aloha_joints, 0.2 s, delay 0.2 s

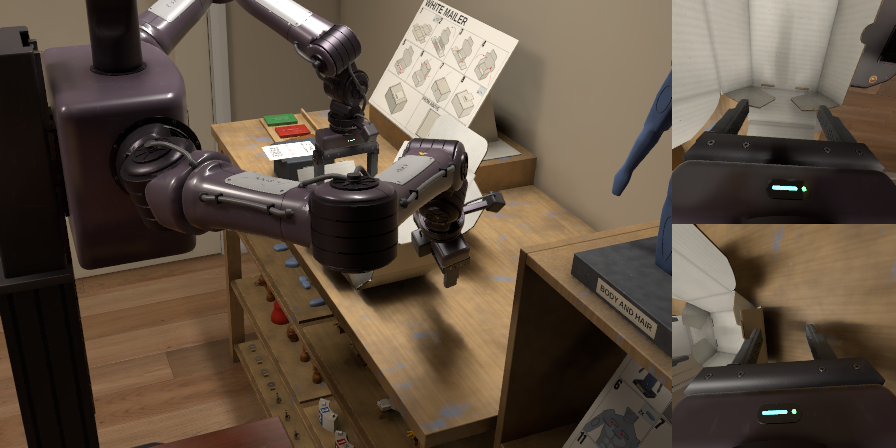R joints 108 61 -113 112 -50 8 144, 520 -170 105, 28 43 -86, 5 -90 -43, 62. L joints 124 31 -127 105 -65 22 72, 483 156 106, 2 0 -100, -100 -4 -2, 98. Torso joints 612. Base. Camera -90 -1219 829, 33 82 -48, 93 -37 1
[2.158, 0.546, -2.218, 1.835, -1.130, 0.376, 1.259, 0.89, 1.886, 1.072, -1.965, 1.949, -0.867, 0.147, 2.505, 0.56, 0.612, 0.000, 0.000, 0.000]

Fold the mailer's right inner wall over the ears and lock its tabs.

[2.104, 0.569, -2.217, 1.822, -1.128, 0.328, 1.229, 0.71, 1.884, 1.073, -1.966, 1.948, -0.865, 0.146, 2.503, 0.56, 0.612, 0.000, 0.000, 0.000]
